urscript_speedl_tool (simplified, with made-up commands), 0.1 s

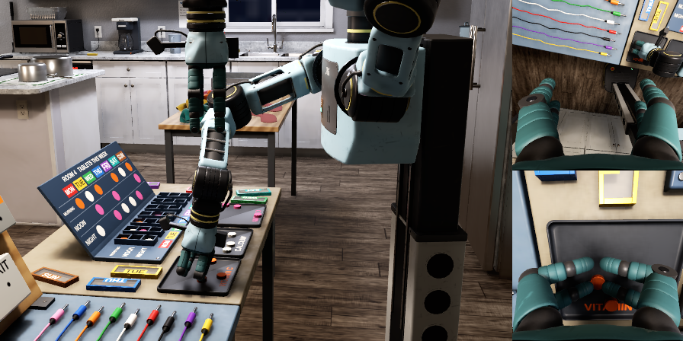R -139 567 1193, -20 98 3, 14 -1 99, 6, tips 19 -12 107, 19 10 107, -19 13 108, -19 -13 108. L -76 172 962, 0 100 0, -4 0 100, 112, tips 19 66 131, 19 -66 131, -19 -66 131, -19 66 131. Base. Camera 572, 0 26 96, 100 1 0

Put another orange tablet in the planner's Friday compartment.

right: speedl(in_tool([0.021, 0.011, -0.048, 0.00, 0.00, 0.00]), a=5)
right: rq_move(244)
right: set_thumb([0.000, 0.000, 0.000])
right: set_index([0.000, 0.000, 0.000])
right: set_middle([0.000, 0.000, 0.000])
right: set_ring([0.000, 0.000, 0.000])
left: speedl(in_tool([0.000, 0.000, 0.000, 0.00, 0.00, 0.00]), a=5)
left: rq_move(0)
left: set_thumb([0.000, 0.000, 0.000])
left: set_index([0.000, 0.000, 0.000])
left: set_middle([0.000, 0.000, 0.000])
left: set_ring([0.000, 0.000, 0.000])
set_base([0.000, 0.000, 0.00])
